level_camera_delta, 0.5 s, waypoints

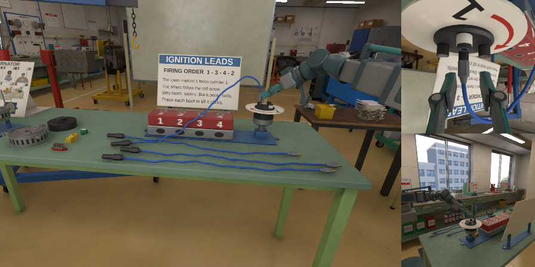R 283 184 897, -54 61 59, -72 4 -70, 31. Base. Camera 389, 1 38 92, 100 -3 0

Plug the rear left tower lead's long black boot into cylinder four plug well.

R395487387451542514500 B500500500
